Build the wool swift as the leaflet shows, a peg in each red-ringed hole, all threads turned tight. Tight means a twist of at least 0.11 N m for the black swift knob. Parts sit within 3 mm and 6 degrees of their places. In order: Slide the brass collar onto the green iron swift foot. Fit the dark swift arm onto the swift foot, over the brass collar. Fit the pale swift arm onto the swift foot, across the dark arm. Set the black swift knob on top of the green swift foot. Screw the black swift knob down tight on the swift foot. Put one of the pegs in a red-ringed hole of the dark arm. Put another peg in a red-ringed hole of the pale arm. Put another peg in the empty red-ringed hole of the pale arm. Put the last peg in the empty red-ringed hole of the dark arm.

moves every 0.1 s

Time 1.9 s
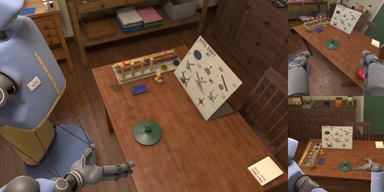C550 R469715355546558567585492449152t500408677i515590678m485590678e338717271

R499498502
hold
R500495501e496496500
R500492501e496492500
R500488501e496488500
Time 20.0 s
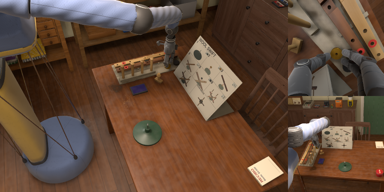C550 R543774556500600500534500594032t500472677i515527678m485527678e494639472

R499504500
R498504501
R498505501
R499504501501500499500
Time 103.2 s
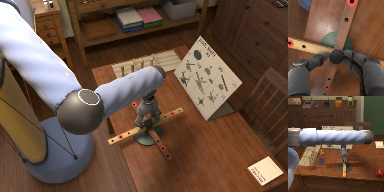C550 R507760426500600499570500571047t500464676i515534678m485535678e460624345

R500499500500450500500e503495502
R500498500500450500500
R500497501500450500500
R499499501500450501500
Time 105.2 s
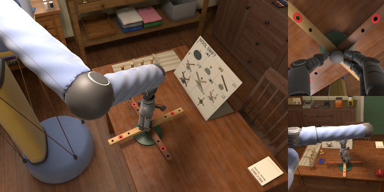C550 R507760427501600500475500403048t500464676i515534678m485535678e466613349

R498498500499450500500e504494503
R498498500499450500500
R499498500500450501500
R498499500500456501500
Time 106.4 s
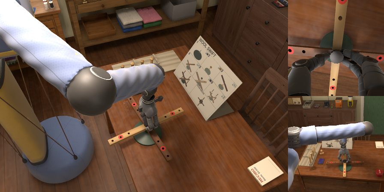C550 R507760427500600499547499412038t500469676i515530678m485530678e468610350

R499499501500541499500t500504500i500500501m500495500
R499499501500549499500t500504500i500501500m500495500e497507498
R499499501500550499500t500501500i500499500m500499500
R500498501500550500500t500504499i500495499m500497499
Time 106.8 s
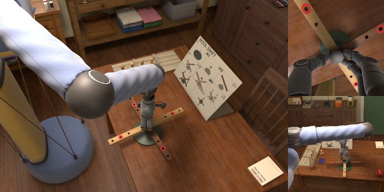C550 R507760427500600499479499402035t500471676i515530678m485527678e467612349

R499498501500550500500t500507498i500492498m500494498e497507498
R499499501500550499500t500509497m500493498
R499499501500551499500t500510497i500492498m500492498e497506498
R499498500500551499500
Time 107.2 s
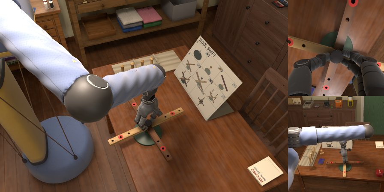C550 R508760427500600499419500442032t500472676i515528678m485526678e465615348

R499498500500550499500m500493498
R499499500500550499500e497505498
R499499500500551500500
R499498500500551500500
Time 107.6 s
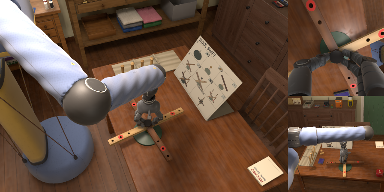C550 R508760427500600499401500511032t500472676i515527678m485526678e464617347

R498498500500550499500
R498499500500550499500e497504498
R498499500500550499500
R498498500500551499500
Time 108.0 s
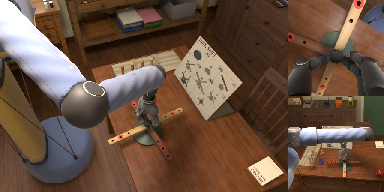C550 R508760426501600499434501575032t500471676i515527678m485525678e463619346

R497499500500551499500
R497499500501550500500e497504498
R497499500501550500500
R497499501500550500500
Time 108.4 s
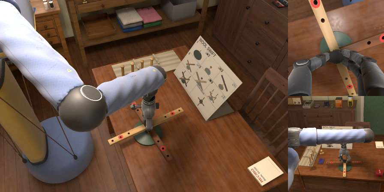C550 R508760426500600500502500600032t500471676i515527678m485525678e461621345

R497499501500550499500
R497499501500550499500e498505500
R496499501500550500500
R497499502500551500500
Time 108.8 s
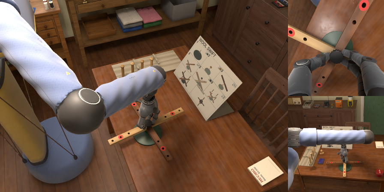C550 R508760426500600499568500573032t500471676i515527678m485526678e460623345

R497499502500551500500
R497499502500550499500e498504499
R497499502500550499500
R497499503500550499500
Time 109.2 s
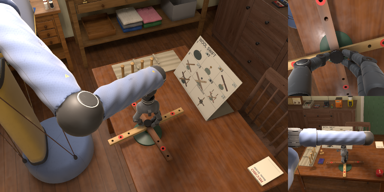C550 R507760426501600499598500517032t500472676i515527678m485526678e459625344

R497499503501550500500e498505500
R498499502501544500500
R498499502500526500500
hold
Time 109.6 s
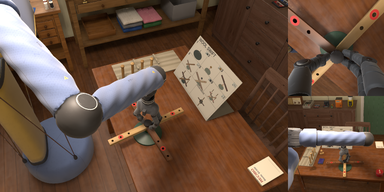C550 R507760426500600499591499459032t500473676i515528678m485527678e458627344

R498499502500501500500
hold
R499498500
hold
hold
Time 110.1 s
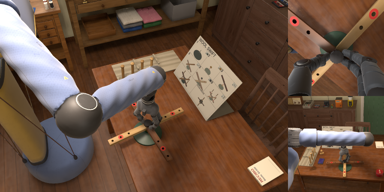C550 R507760426500600499591500459032t500472676i515528678m485526678e458627344

hold
R498499502500498500500t500507498i500494499m500494499
R498499502500495500500t500502500i500498500m500498500
R498499502500494500500t500499500i500501500m500501500
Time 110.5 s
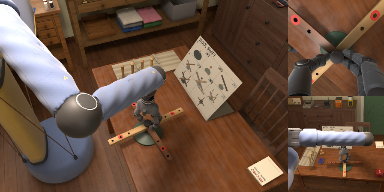C550 R507760426500600499593499462033t500472676i515529678m485527678e458627344

R498499502500491500500t500498500i500502500m500502500
R499499501500476500500t500496500i500503500m500503500
R499499501500459500500t500495500i500504500m500504500
R499498500500451500500t500495500m500506499e503494501
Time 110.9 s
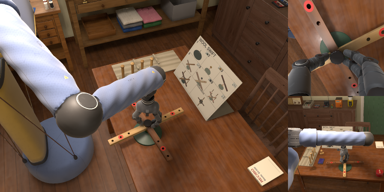C550 R507761426500600499600500504042t500467676i515532678m485531678e458626344

R500498500500450500500t500496500i500503499
R500498500500449500500i500502500m500503500
R499498500499449501500
R499498500499450501500
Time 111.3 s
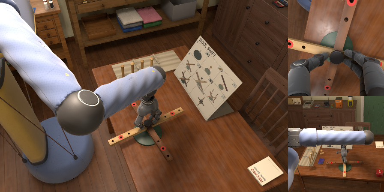C550 R507760426500600499571500570048t500465676i515535678m485535678e459624344

R500499501500450500500m500499500e503496502
R500499501500450500500
R500498500500450500500
R499498501499450501500e504495502
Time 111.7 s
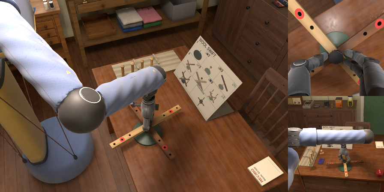C550 R508761426500600500506500600048t500464676i515535678m485535678e460623345

R499498501499449500500
R500498502500449500500
R499499500500449501500e503494501
R499498500500450500500
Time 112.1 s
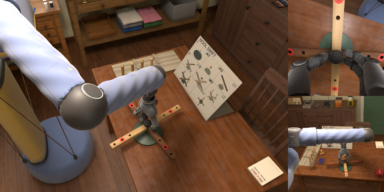C550 R508761426500600500437500578048t500464676i515535678m485535678e462620346

R499498501500450500500
R499499502499450500500
R499498502499450500500e505495504
R499498502500450500500
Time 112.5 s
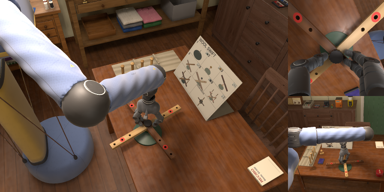C550 R508761427501600499401501516048t500464676i515535678m485535678e464618347

R498498501500449501500
R498498501500449501500e505495504
R498498501500450500500
R499498501500450500500
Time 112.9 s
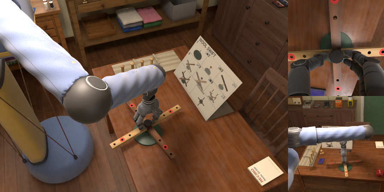C550 R507760427500600500416500446048t500464676i515535678m485535678e465616348

R498498501499450500500
R498499501499449500500e505494504
R498499501500450500500
R499498500500450501500
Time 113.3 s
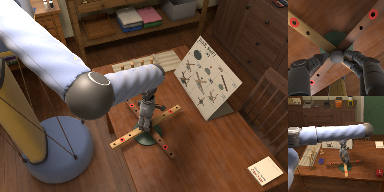C550 R507761427500600499475500403048t500464676i515535678m485535678e466613349

R499498500500450501500
R498498500500449500500e504495504
R498498500500450500500
R499498500500456500500
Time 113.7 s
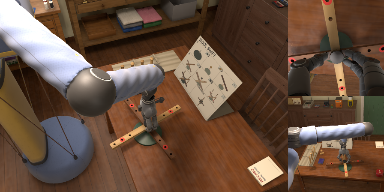C550 R507760427500600500545499411048t500464676i515535678m485535678e468611350

R498499500500474500500
hold
R499498500
hold
Rt500504500i500494500m500495500
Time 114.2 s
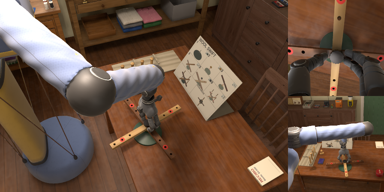C550 R507761427501600500558499419048t500464676i515535678m485535678e468610350

R499498501499503500500
R499498501500505500500t500504500i500494500m500495500
R499498501500506500500t500504500i500494500m500495500
R499499500500511500500t500504500i500494500m500495500
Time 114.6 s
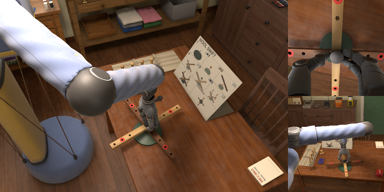C550 R507760427500600499553499415037t500469676i515529678m485529678e468610350

R499499501500528500500t500504500i500499499m500495500e500504501
R498499501500543499500t500501500i500498499m500499500
R498499502500549499500t500505498i500495498m500497498
R499499501500550499500t500509497i500491498m500494498e498506499
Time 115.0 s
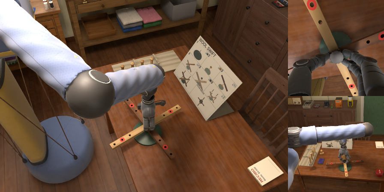C550 R507761427501600499503499400035t500470676i515528678m485528678e467612349

R499498501500550500500m500493498
R499498501500551500500i500491498
R499498501500551499500
R499498501500550499500t500509498e497505498
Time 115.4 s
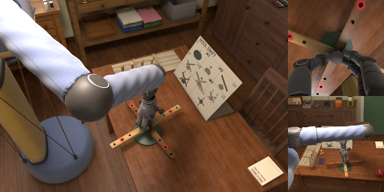C550 R508761427500600499435499424033t500471676i515527678m485527678e466615348

R499498501500550499500
R499498501500551499500
R499498501500550499500
R499498501501550499500e497505498
